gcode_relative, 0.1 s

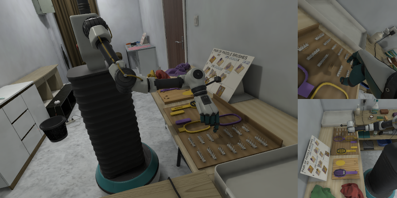R 346 -653 77, 1 0 -100, -16 -99 0, 37, tips 15 11 124, 15 82 126, 6 44 74, -10 40 66, -21 39 60. Base. Camera -71 -1140 525, 28 86 -42, 92 -36 -14

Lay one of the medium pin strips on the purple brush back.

G91 G1 X-1.0 Y-1.0 Z-5.2 A0.0 B0.0 C0.0 S37.2
